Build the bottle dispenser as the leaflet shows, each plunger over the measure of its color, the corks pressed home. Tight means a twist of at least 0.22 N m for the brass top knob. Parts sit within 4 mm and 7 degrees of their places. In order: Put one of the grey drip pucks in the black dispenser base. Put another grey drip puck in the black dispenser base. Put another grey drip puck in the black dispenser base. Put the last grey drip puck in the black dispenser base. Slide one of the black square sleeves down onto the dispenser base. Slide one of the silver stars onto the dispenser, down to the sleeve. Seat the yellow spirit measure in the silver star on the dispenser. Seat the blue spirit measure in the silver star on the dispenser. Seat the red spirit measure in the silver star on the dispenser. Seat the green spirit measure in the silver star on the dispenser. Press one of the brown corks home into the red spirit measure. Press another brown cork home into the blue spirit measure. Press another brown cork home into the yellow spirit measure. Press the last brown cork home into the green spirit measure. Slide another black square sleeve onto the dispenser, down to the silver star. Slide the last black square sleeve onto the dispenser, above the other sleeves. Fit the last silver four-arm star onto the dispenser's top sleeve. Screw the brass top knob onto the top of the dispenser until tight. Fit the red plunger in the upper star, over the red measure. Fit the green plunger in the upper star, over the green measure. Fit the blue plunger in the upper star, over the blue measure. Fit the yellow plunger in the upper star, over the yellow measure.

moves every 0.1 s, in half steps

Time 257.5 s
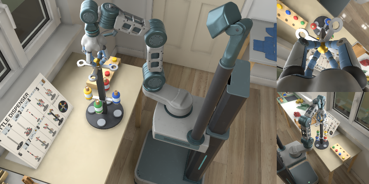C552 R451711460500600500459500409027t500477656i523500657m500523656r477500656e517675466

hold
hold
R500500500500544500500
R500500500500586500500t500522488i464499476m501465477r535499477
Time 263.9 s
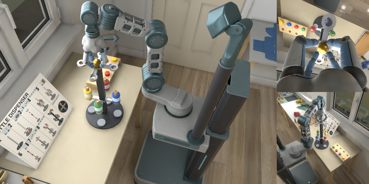C552 R451713460500600500434500425045t500468657i532500657m500532657r468500657e517675465

R500500500500394500500
R502500501500396500500
R502500501500396500500
R500500500500396500500
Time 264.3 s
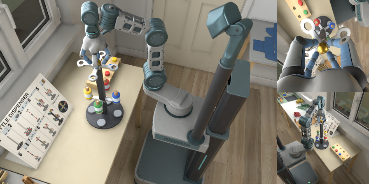C552 R451713460500600500515500401045t500468657i532500657m500532657r468500657e517675468

R500500500500396500500
R500498500500394500500t500511500i489500500m500489500r511500500
R500500500500394500500t500506498i491500497m500491497r509500497
R500500500500418500500t500503500i497500500m500496500r504500500
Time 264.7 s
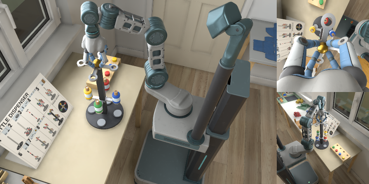C552 R451713460500600500580500440033t500474657i526500657m500526657r474500657e517675470

R500500500500460500500t500499500i496500500m500496500r501500500
R500500500500512500500t500509497i488500495m500488495r513500495
R500500500500564500500t500519492i474500487m500474487r527500487
R500500500500596500500t500523488i468500480m500468480r533500480
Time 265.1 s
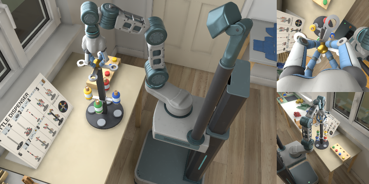C552 R451713460500600500583500445030t500475657i524500657m500524657r475500657e517675470

R500500500500606500500t500523487i466500478m500465477r535500477
R500500500500606500500m500466478
R500498500500606500500t500522488i467500479
R500498500500606500500
